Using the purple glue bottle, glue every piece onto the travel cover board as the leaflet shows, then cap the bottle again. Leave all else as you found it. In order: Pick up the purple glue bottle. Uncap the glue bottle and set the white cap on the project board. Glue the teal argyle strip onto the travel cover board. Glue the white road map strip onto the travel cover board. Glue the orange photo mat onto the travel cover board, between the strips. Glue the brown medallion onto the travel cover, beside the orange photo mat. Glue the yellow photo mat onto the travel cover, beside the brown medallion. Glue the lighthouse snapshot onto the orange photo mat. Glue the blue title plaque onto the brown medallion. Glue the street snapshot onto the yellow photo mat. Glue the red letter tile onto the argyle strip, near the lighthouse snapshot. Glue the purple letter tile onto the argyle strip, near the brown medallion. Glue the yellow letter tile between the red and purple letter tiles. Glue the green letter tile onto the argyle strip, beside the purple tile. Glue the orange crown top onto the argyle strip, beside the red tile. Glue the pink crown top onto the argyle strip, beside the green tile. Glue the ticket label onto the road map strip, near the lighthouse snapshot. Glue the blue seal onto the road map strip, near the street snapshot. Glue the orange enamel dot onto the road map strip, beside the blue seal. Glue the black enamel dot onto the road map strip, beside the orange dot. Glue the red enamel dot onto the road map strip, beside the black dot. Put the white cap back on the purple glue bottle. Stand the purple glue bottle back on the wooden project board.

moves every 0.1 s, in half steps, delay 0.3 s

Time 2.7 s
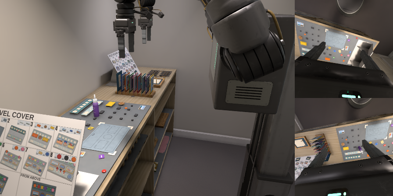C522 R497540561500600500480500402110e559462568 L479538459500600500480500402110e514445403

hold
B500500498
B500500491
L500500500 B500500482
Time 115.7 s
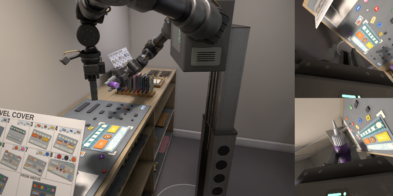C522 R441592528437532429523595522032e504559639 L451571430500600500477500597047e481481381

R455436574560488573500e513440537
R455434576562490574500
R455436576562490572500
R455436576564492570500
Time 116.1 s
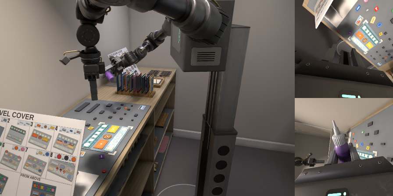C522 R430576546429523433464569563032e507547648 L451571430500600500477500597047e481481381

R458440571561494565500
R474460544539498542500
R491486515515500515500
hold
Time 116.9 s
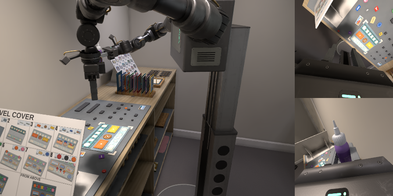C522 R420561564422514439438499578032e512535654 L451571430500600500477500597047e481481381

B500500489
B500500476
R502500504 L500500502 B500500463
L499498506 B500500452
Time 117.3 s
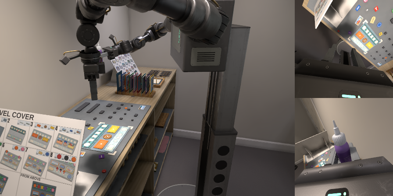C522 R420561565422514440439500579032e514535655 L450571431500600500478500598047e480481382

B500500443
B500500434
R502500502 B500500428
L500500500 B500500424
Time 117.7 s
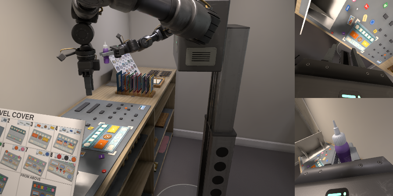C522 R430561585414514451450500587032e535535660 L441571448500600500492500600047e464481395

R502498500 B500500423
B500500425
B500500429
B500500433
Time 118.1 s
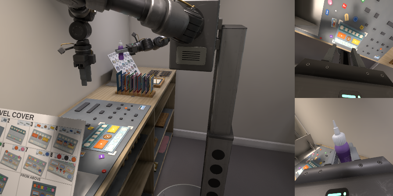C522 R452561613405514471471500596032e571535663 L432571477500600500514500599047e442481421

B500500440
B500500449
L500500496 B500500459
R498500498 B500500472
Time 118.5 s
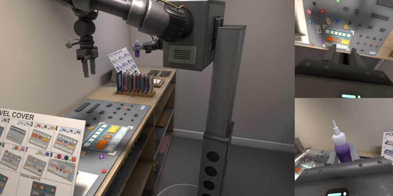C522 R476561634401514491491500600032e603535659 L429571505500600500534500594047e427481448

R496500496 B500500484
R494498495 L498500496
R496498496
hold
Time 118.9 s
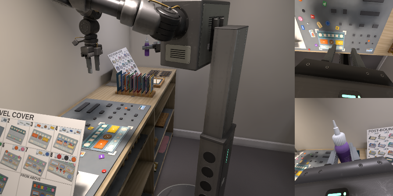C522 R489561642401514500500500600032e617535654 L430571517500600500542500591047e423481461

hold
hold
hold
L528530527500520500500
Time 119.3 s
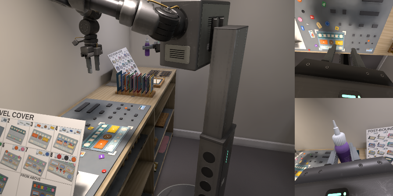C522 R488561641401514500500500600032e617535654 L430571517500600500543500591047e423481460

L556560551500538500500
L569574564500546500500
L570574568500548500500
L571574566500548500500e511548605
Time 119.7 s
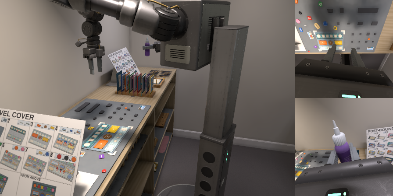C522 R488561641401514500500499600032e617535654 L436577522500600500554500584047e422484468

L569572562502546500500e517546600
L569572560502546500500
L567572560502546500500
L569572564502546500500
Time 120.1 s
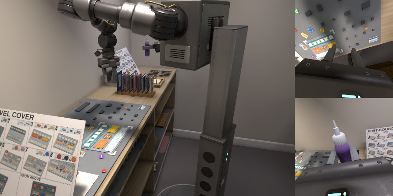C522 R488561641401514500500500600032e617535654 L450593536500600499580500560047e424494490

L569572564500546500500
L569572564500546500500
L569570564502546500500
L569572562502546500500e565550580
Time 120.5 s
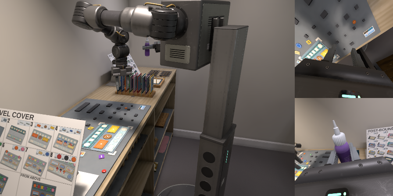C522 R488561641401514500500500600032e617535654 L467611551500600499597500525047e432507511

L567570560502546500500
L569572564502546500500e571572560
L563566560502542500500e563588540
L539542536500526500500e539562517
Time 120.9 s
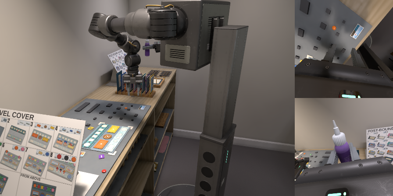C522 R488561641401514500500500600032e617535654 L482626565500600500600500491047e446519528

hold
hold
L496498498502500500500
hold
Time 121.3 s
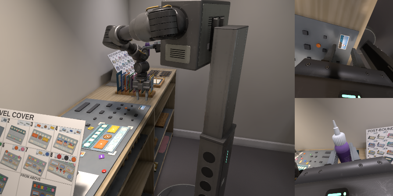C522 R489561642401514500500500600032e617535654 L489634572500600499597500475047e455531533

L500506500
L500542500e507542493
L500574498e513570485
L498566496e515558489
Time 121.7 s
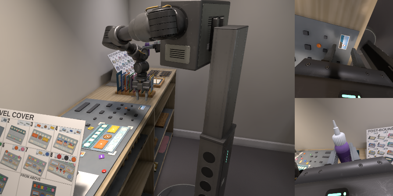C522 R488561641401514500500500600032e617535654 L489634571500600500597500475047e455531533

L498538498e510530495
L500518498
L500508498
L500502500
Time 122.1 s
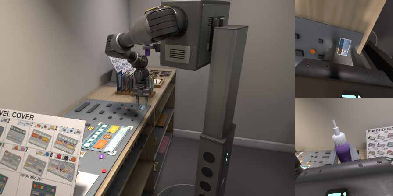C522 R488561641401514500500500600032e617535654 L488646571500600500597500475047e458543531

hold
L500500500500500500484
hold
hold
hold
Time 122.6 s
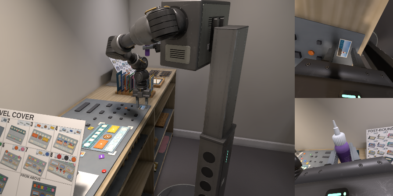C522 R488561641401514500500500600032e617535654 L489647571500600500597500475047e458543531

L500500498500500500496
hold
hold
hold
L495458492
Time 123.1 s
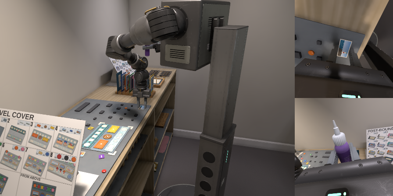C522 R488561641401514500500500600032e617535654 L489647571500600500597500475033e458543531

L490420479500492500500
L482432456500464500500
L472468429500436500500
L463490414500422500500
L460498406500418500500
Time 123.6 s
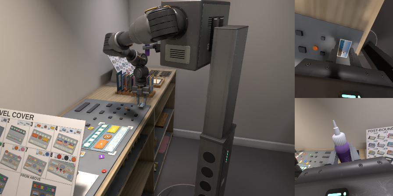C522 R488561641401514500500500600032e617535654 L487637568500600501598500480033e451537528

L460500404500418500500
L462500404500420500500
L462500406498420500500e453508412
L462502404498420498500e458502408
